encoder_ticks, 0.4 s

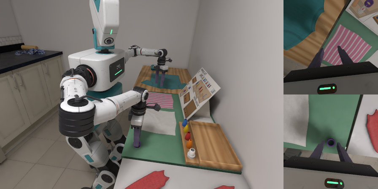R joints 98 55 -105 132 -92 80 -112, 331 -201 38, -1 0 -100, 14 -99 0, 54. L joints 97 92 -90 118 -87 96 -106, 335 436 103, 0 0 -100, 74 -67 0, 60. Torso joints 303. Base. Camera 475 -746 577, -21 87 -45, 96 26 5
3158,2673,851,3546,996,2963,778,54,3147,3094,1027,3394,1060,3143,846,60,303,0,0,2048

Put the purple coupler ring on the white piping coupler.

3124,2669,832,3538,951,2940,783,54,3147,3094,1027,3394,1060,3143,846,60,303,0,0,2048
